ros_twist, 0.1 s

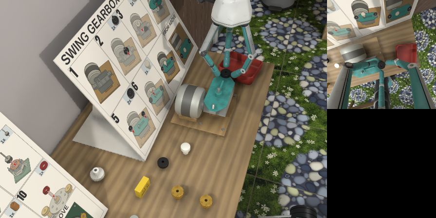R 408 -195 94, 0 0 -100, -83 -56 0, 30, tips 0 -21 199, 19 11 199, -18 11 199. Camera 371 425 648, 21 -63 -75, -97 -24 -6

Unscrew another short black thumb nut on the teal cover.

twist: {linear: {x: 0.000, y: 0.000, z: 0.000}, angular: {x: 0.00, y: 0.00, z: -2.13}}
gripper: {position: 0.030}
thumb: {thumb_x: 0.000, thumb_y: 0.000, thumb_z: 0.000}
index: {index_x: 0.000, index_y: 0.000, index_z: 0.000}
middle: {middle_x: 0.000, middle_y: 0.000, middle_z: 0.000}
